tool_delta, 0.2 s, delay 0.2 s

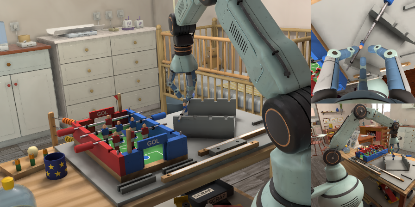R 83 355 1265, 2 100 9, 97 0 -23, 28, tips 0 -22 146, 19 11 147, -19 11 147. Base. Camera 489, -2 29 96, 100 7 0

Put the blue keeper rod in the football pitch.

R499499512492500499499i500500500m500500500
